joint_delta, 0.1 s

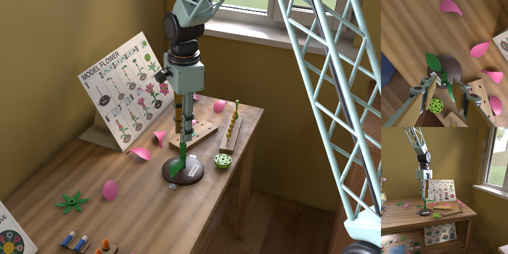R joints 37 32 107 0 41 -80, 613 -432 167, 0 0 -100, 69 -72 0, 40. Torso joints 31. Base. Camera 180 591 943, 31 -77 -57, -93 -38 1

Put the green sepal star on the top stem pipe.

R488477481500541514500 B500500500
